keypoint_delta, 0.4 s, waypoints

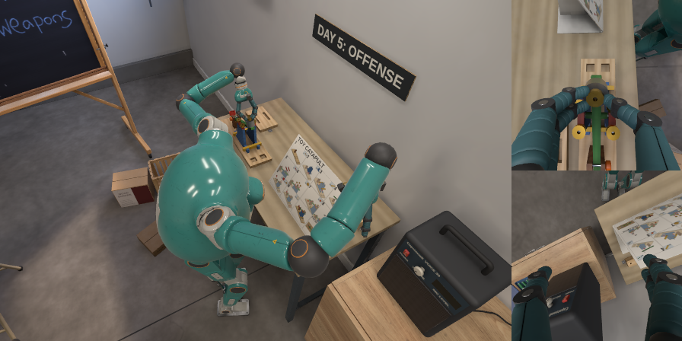R 302 775 522, 0 100 0, -9 0 100, 126, tips 0 -75 146, 12 74 147, -12 74 147. L -41 982 1230, 21 90 -37, -91 5 -40, 17, tips 0 17 145, 12 -18 146, -12 -17 146. Base. Camera 1204, 0 75 66, 100 1 0

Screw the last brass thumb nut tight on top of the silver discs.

R500500500i500500500m500500500 L502498498501493487495507517t500504500i500496500m500496500
